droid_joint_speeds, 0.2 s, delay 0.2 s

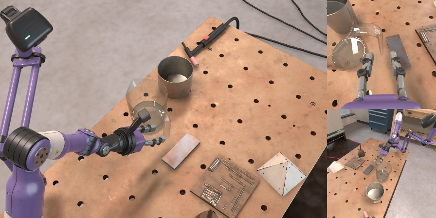R joints -54 19 131 19 -21 22, 297 281 95, 68 44 -58, 52 -85 -4, 32. Camera 263 -277 1001, 6 58 -82, 99 -12 -1

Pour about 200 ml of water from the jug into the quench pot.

[0.00, 0.34, -0.09, 0.17, -0.54, 0.17, 0.61]
